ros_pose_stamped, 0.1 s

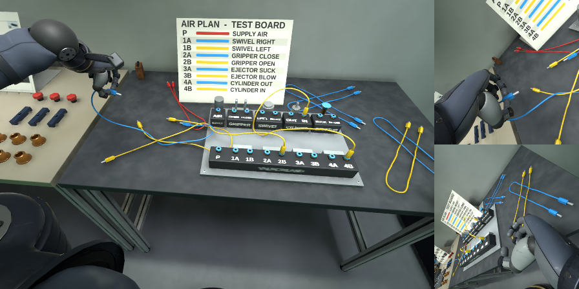R 580 -363 103, -14 98 -13, 92 8 -39, 13, tips 17 27 107, 18 67 107, 6 43 75, -10 40 66, -21 39 59. L 449 537 165, -5 18 -98, -95 -31 -1, 1, tips 17 -35 106, 20 -56 108, 7 -46 62, -10 -43 56, -22 -42 50. Base. Head 26 49. Camera 120 34 528, 59 29 -75, 44 -90 0
right_pose: {position: {x: 0.5804, y: -0.3631, z: 0.1032}, orientation: {x: -0.596, y: -0.456, z: -0.321, w: 0.577}}
right_gripper: {position: 0.0129}
right_thumb: {thumb_x: 0.0171, thumb_y: 0.0272, thumb_z: 0.1068}
right_index: {index_x: 0.0176, index_y: 0.0667, index_z: 0.1074}
right_middle: {middle_x: 0.0064, middle_y: 0.0435, middle_z: 0.0746}
right_ring: {ring_x: -0.0100, ring_y: 0.0400, ring_z: 0.0656}
right_little: {little_x: -0.0213, little_y: 0.0391, little_z: 0.0593}
left_pose: {position: {x: 0.4493, y: 0.5367, z: 0.1647}, orientation: {x: -0.807, y: 0.584, z: 0.070, w: 0.058}}
left_gripper: {position: 0.0014}
left_thumb: {thumb_x: 0.0174, thumb_y: -0.0346, thumb_z: 0.1062}
left_index: {index_x: 0.0196, index_y: -0.0564, index_z: 0.1078}
left_middle: {middle_x: 0.0067, middle_y: -0.0456, middle_z: 0.0621}
left_ring: {ring_x: -0.0101, ring_y: -0.0435, ring_z: 0.0556}
left_little: {little_x: -0.0223, little_y: -0.0416, little_z: 0.0505}
base: {forward: 0.0000, left: 0.0000, turn_left: 0.000}
head: {pan: 0.452, tilt: 0.852}

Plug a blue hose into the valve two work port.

right_pose: {position: {x: 0.5807, y: -0.3635, z: 0.1028}, orientation: {x: -0.596, y: -0.456, z: -0.321, w: 0.577}}
right_gripper: {position: 0.0128}
right_thumb: {thumb_x: 0.0171, thumb_y: 0.0270, thumb_z: 0.1069}
right_middle: {middle_x: 0.0064, middle_y: 0.0435, middle_z: 0.0747}
right_ring: {ring_x: -0.0100, ring_y: 0.0401, ring_z: 0.0659}
right_little: {little_x: -0.0206, little_y: 0.0394, little_z: 0.0600}
left_pose: {position: {x: 0.4570, y: 0.4875, z: 0.1690}, orientation: {x: -0.725, y: 0.674, z: 0.102, w: 0.102}}
left_gripper: {position: 0.0000}
left_thumb: {thumb_x: 0.0194, thumb_y: -0.0436, thumb_z: 0.1012}
left_index: {index_x: 0.0206, index_y: -0.0474, index_z: 0.1018}
left_middle: {middle_x: 0.0067, middle_y: -0.0457, middle_z: 0.0621}
left_ring: {ring_x: -0.0102, ring_y: -0.0436, ring_z: 0.0555}
left_little: {little_x: -0.0223, little_y: -0.0426, little_z: 0.0505}
